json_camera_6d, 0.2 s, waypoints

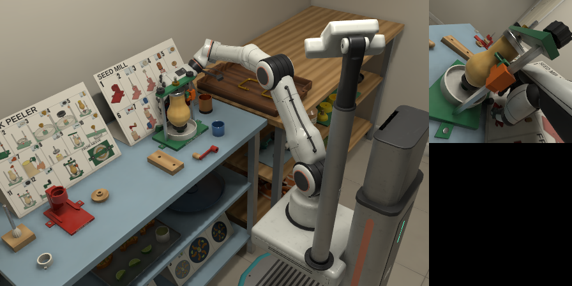R -188 -136 1747, -34 79 51, -73 12 -67, 22, tips 21 36 177, 22 96 178, 9 62 106, -15 57 94, -31 56 85. Base. Camera 985, -4 -80 -59
{"arm": {"position": [-0.188, -0.136, 1.747], "rotation": [0.586, 0.606, -0.538, -0.735, 0.119, -0.668], "gripper": 0.022, "thumb": [0.021, 0.036, 0.177], "index": [0.022, 0.096, 0.178], "middle": [0.009, 0.062, 0.106], "ring": [-0.015, 0.057, 0.094], "little": [-0.031, 0.056, 0.085]}, "base": [0.000, 0.000, 0.000]}

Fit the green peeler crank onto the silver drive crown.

{"arm": {"position": [-0.189, -0.117, 1.751], "rotation": [0.579, 0.614, -0.536, -0.738, 0.115, -0.665], "gripper": 0.023, "thumb": [0.022, 0.036, 0.177], "index": [0.021, 0.097, 0.178], "middle": [0.009, 0.062, 0.106], "ring": [-0.015, 0.058, 0.094], "little": [-0.030, 0.056, 0.085]}, "base": [0.000, 0.000, 0.000]}
